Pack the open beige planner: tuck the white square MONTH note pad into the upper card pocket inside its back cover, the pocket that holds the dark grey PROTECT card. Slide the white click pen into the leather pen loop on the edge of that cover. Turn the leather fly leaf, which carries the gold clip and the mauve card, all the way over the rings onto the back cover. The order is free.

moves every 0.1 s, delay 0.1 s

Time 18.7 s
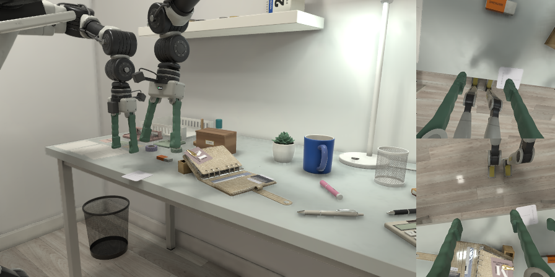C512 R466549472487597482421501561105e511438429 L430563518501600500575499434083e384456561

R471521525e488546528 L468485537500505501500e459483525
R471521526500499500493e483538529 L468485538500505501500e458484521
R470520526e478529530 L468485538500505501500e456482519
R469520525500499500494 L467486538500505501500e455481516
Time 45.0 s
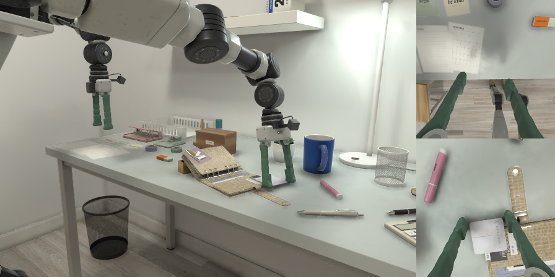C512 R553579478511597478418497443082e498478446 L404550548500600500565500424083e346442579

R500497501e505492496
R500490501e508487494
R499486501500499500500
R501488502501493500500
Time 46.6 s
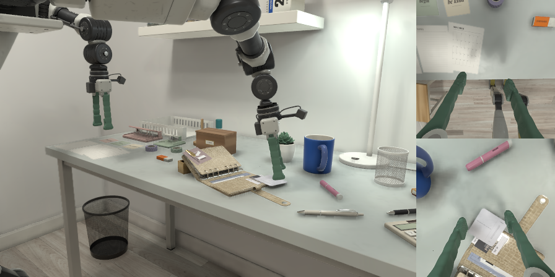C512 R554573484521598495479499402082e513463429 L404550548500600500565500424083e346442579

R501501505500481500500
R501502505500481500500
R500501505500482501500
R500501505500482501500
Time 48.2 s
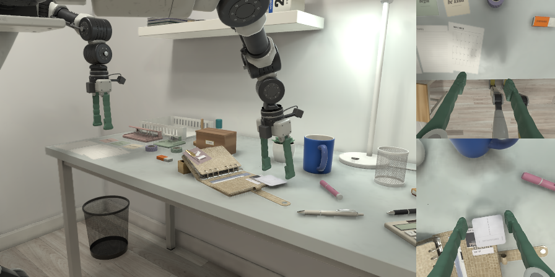C512 R554574490516598511557500418082e515459424 L404550548500600500565500424083e346442579

R501509498502499502500
R501512499503499502500
R501511499
R500508499
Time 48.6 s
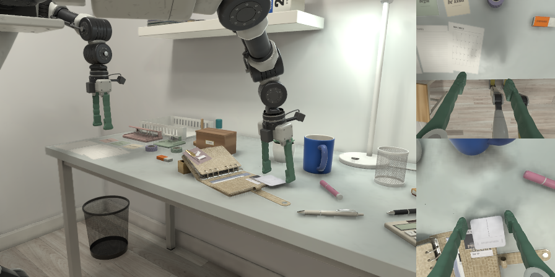C512 R554578490514598513557503418082e516462422 L404550548500600500565500424083e346442579

hold
hold
R500501500500500500487
hold
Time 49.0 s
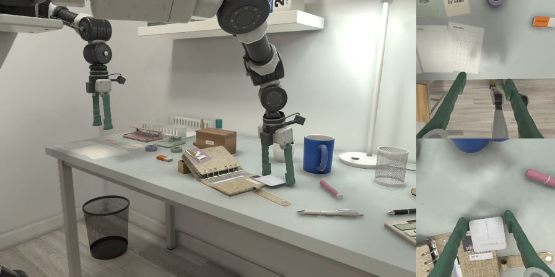C512 R554579489514598513557503418082e516463422 L404550548500600500565500424083e346442579

hold
hold
hold
hold
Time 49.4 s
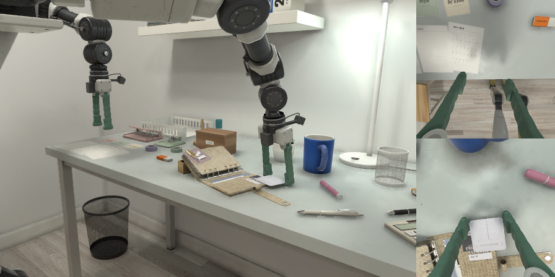C512 R555579489514598513557503418073e516463423 L404550548500600500565500424083e346442579

R500501501501500501495
hold
hold
R500499501
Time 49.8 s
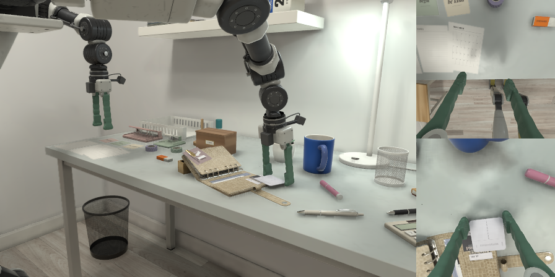C512 R555579489514598513557503418073e516463422 L404550548500600500565500424083e346442579

R500496502
R504495506500500499500
R507496512500499497500
R508498516501499496500
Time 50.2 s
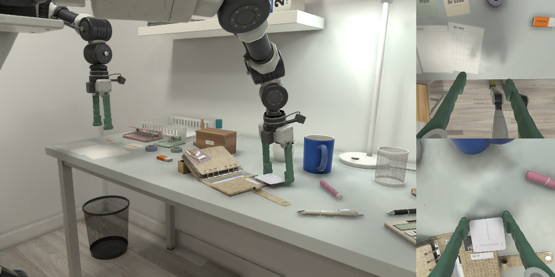C512 R555578491514598514557503418072e516463423 L404550548500600500565500424083e346442579

R509498517501499496500
R510498516501499497500
R509499516501499497500
R508500513501499497500
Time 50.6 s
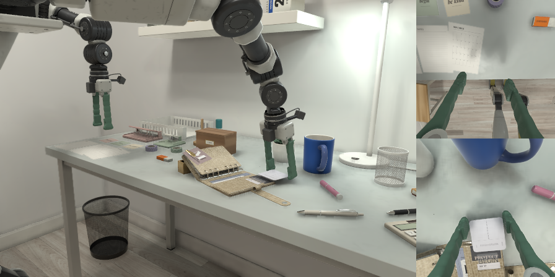C512 R559577498518597515559501419072e512464429 L404550548500600500565500424083e346442579

R507501510501500497500
R506502508501500497500
R505502506501500498500
R502502503501500499500
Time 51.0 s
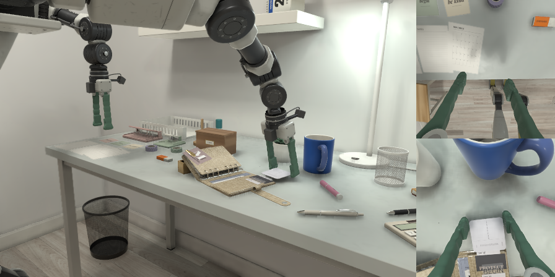C512 R562577502522596516559500420072e510467434 L404550548500600500565500424083e346442579

R501501501
hold
hold
R499501499
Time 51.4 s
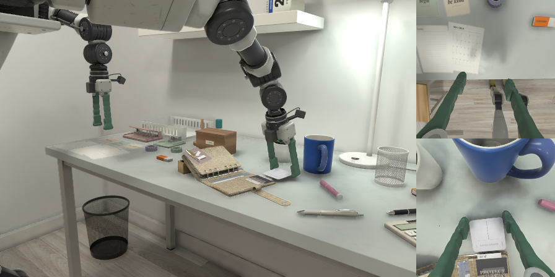C512 R563578503523596517559500420072e509468434 L404550548500600500565500424083e346442579

R499502499501500499500
R499502499
R498502499501500499500
R498501498
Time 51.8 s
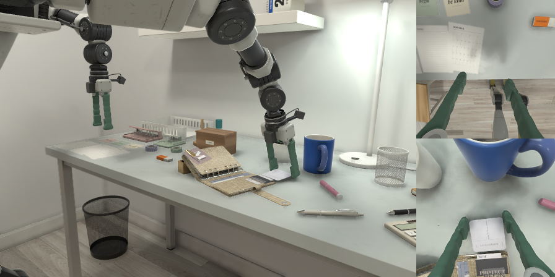C512 R562579503524595518559500420072e510467433 L404550548500600500565500424083e346442579

R497500498
R496499498
R495500498
R497500497
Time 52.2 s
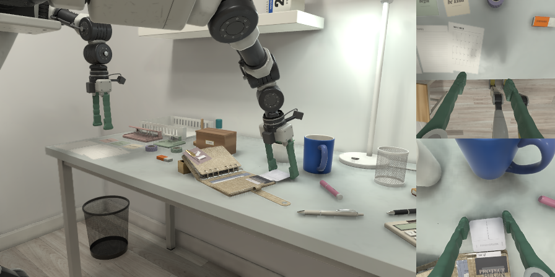C512 R561579502525595519559500420072e511467431 L404550548500600500565500424083e346442579

R498499498
R499499499
R499499500
R500499500
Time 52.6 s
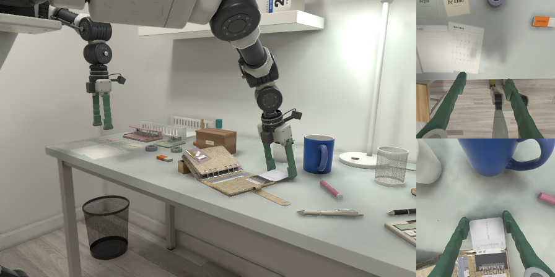C512 R560579501525595519559500420072e512466430 L404550548500600500565500424083e346442579

R500498500
hold
R500499500
R499499499
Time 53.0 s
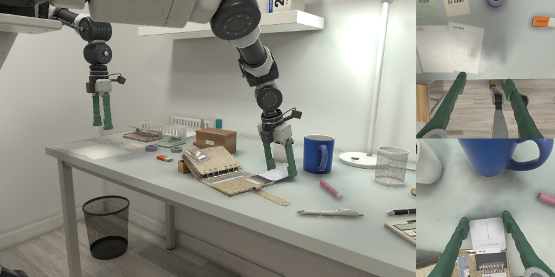C512 R560578501525595519559500420072e512465429 L404550548500600500565500424083e346442579

hold
R498500498
R496500498
R496500498
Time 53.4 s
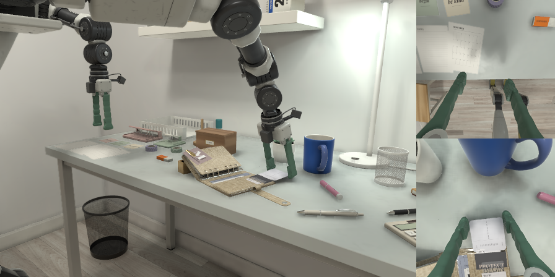C512 R559578501525595519559500420072e513465429 L404550548500600500565500424083e346442579

R497500497
hold
R499500499
hold
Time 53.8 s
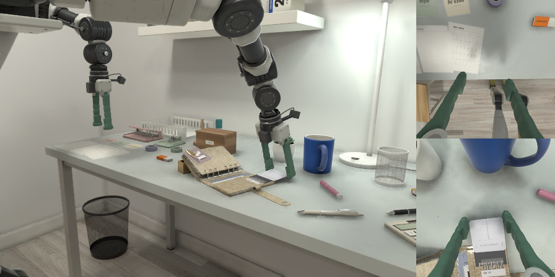C512 R558578500525595519559500420072e514464427 L404550548500600500565500424083e346442579

hold
hold
R504500503
R508500506
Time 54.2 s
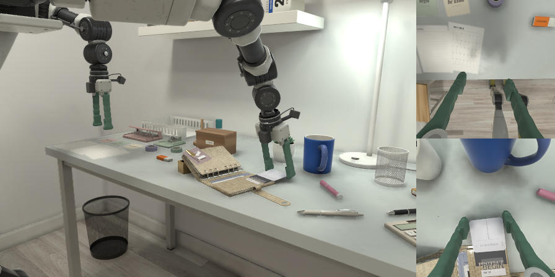C512 R558578500525595519559500420072e514464427 L404550548500600500565500424083e346442579

R509499506
R508499506500500499500
R506499504502500497500
R503498501503500495500
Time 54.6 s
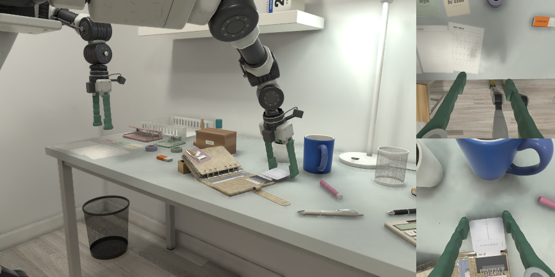C512 R562577503525595519559500420072e511466431 L404550548500600500565500424083e346442579

R501497500504500494500e509500484
R500497500504500494500
R500498499504500494500
R499496500505499494500e508501483
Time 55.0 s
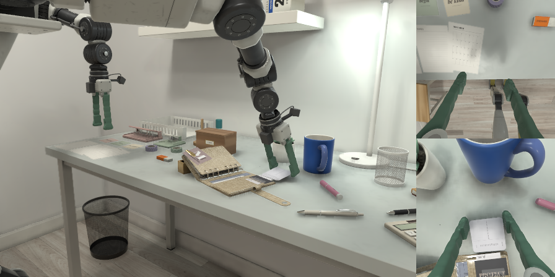C512 R562577503533591524559499420072e514466425 L404550548500600500565500424083e346443579

R499497500505499494500e507503483
R500497499504500495500
R499498499503500496500
R498498499503500496500
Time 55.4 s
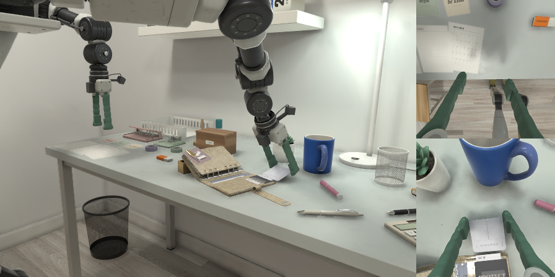C512 R562575503541586530560499420072e517466419 L404550548500600500565500424083e346442579

hold
R498500498
R497500497
R496500497
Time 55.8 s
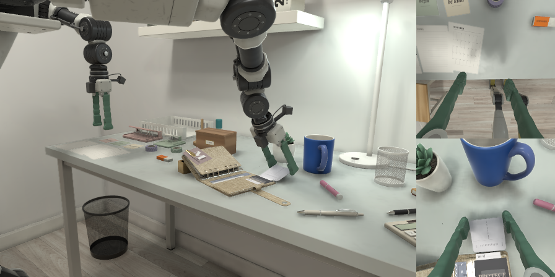C512 R561575502543585532560499420072e518466416 L404550548500600500565500424083e346442579

R496500498
R496500498
R498499498
R499499499
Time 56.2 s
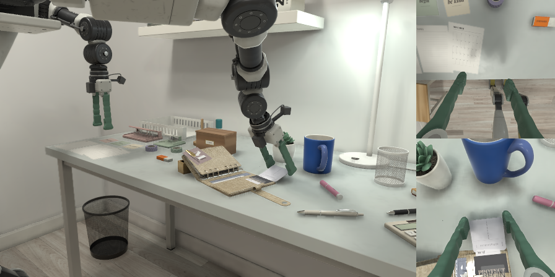C512 R559575501543585532560500420072e518465415 L404550548500600500565500424083e346442579

R500498500
R500498500
R500498500
R500498500
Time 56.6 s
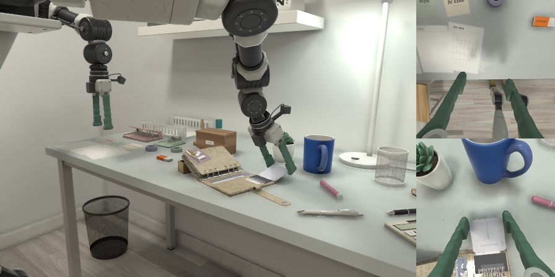C512 R559574501543585532560500420072e519465415 L404550548500600500565500424083e346442579

hold
hold
R500500500
hold
hold
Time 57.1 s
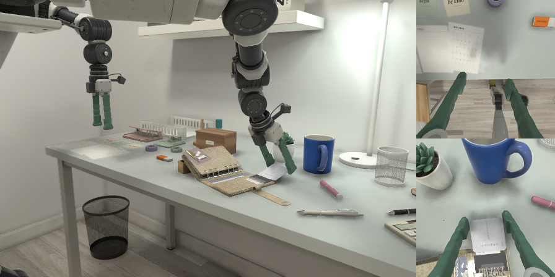C512 R559573501543585532560500420072e519465415 L404550548500600500565500424083e346442579

R500501500499500501500
R500501501498500502500
R501501501498500502500
R501502501498500503500
R501502500498500503500
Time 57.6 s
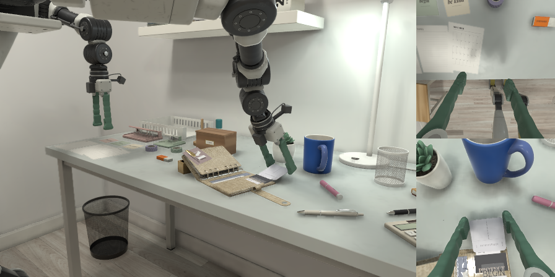C512 R559574501541586530560499420072e518465416 L404550548500600500565500424083e346442579

R500502500498500503500
R500502501498500503500
R501502501498500503500
R501502501498500503500
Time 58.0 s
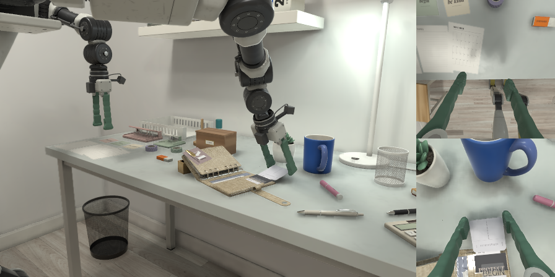C512 R560575501537589527560500420072e517465419 L404550548500600500565500424083e346442579

R501502500497500504500
R500503500496500504500
R500503500497501505500
R500503500497501505500
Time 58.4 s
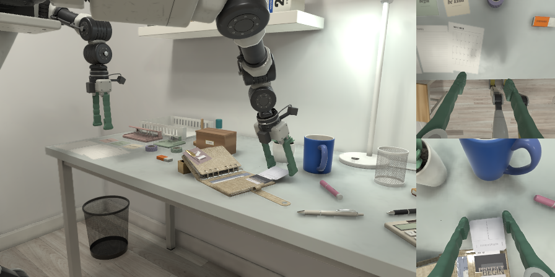C512 R560576501532592523560500420072e516466422 L404550548500600500565500424083e346442579

R501502500497500504500
R500503500497500504500
R500503500496500504500
R500503500496500505500
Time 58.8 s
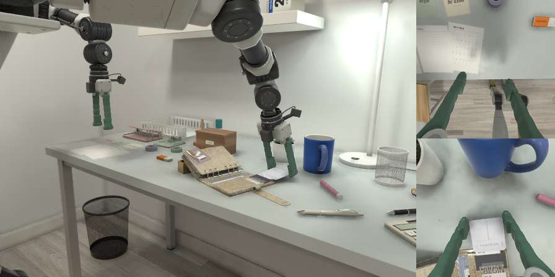C512 R560577501526595519559500419072e513467427 L404550548500600500565500424083e346442579

R500502500496500506500
R500503499495500506500
R500505498494500507500
R500509495495501507500e472521533
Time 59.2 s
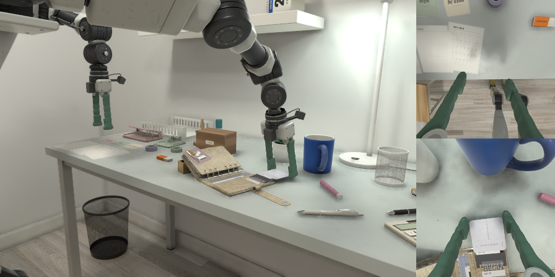C512 R560578501517598513559500420072e508470436 L404550548500600500565500424083e346442579

R500504499496501505500e470524530
R499499502497499503500e476521521
R500498504
R501498502
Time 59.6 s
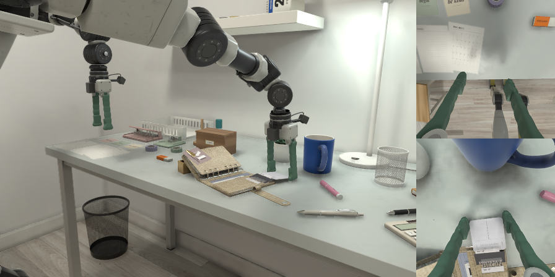C512 R560580501509599506559500420072e495480449 L404550548500600500565500424083e346443579

hold
hold
R500500499
R499502498501501500500e507495494
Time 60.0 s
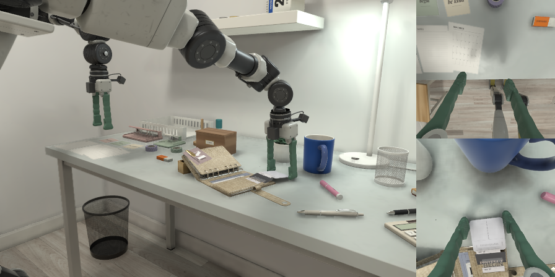C512 R560579501509599507560500420072e495480450 L404550548500600500565500424083e346442579

R497502497502501499500e515489487
R495501496502500498500e521487481
R494500496e520489476
R494500497502500499500e521492474
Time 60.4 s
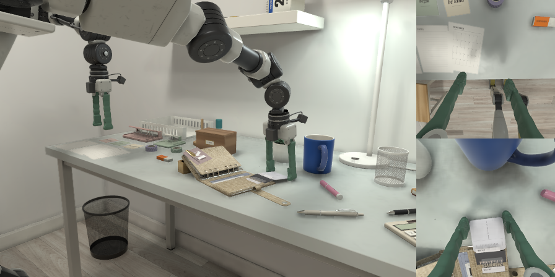C512 R559580500511599509559500419072e501476444 L404550548500600500565500424083e346442579

R495499497502500498500e520494471
R494499497503500498500e518495472
R494499496503500497500
R494499496502500498500
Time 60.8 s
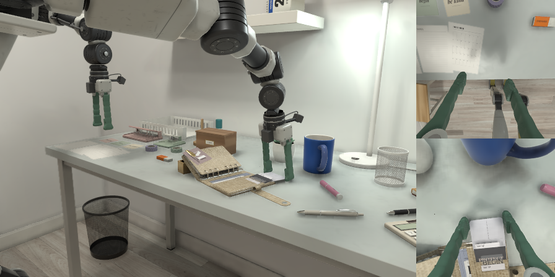C512 R556580499515598511560500420072e509473433 L404550548500600500565500424083e346443579

R494500496501500498500
R495499497501500498500
R495499497502500499500
R495499497501500499500
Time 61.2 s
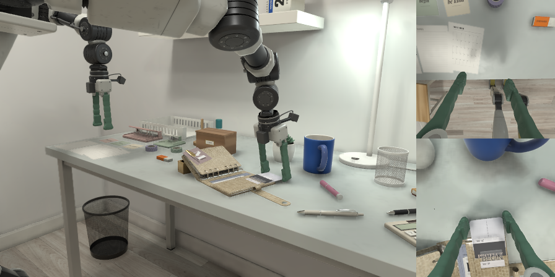C512 R554579497519597514559500420072e514472425 L404550548500600500565500424083e346443579

R495499497501500499500
R496500497
R496500497
R496500497
